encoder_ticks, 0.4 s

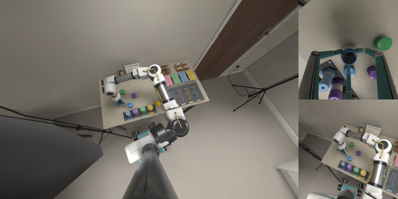R joints 97 11 -106 86 -84 75 -38, 479 98 52, 0 1 -100, 37 -93 -1, 46, tips 0 -26 198, 27 16 199, -26 17 199. Torso joints 377. Camera 50 -27 1016, 32 -15 -93, -42 -91 0
3147,2170,840,3023,1097,2901,1615,46,0,-26,198,27,16,199,-26,17,199,377

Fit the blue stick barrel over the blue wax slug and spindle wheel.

3201,2194,870,3103,1131,2940,1694,32,0,8,186,-21,-13,175,21,-12,176,377
